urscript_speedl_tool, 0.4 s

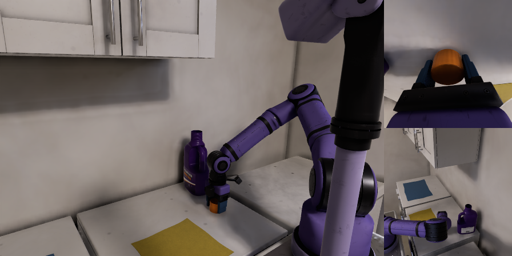R 105 561 961, -1 100 0, 59 1 -81, 56. Camera 584, 0 24 97, 100 -1 0

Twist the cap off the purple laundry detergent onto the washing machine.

speedl(in_tool([0.001, 0.000, 0.019, 0.00, 0.00, 0.00]), a=5)
rq_move(129)
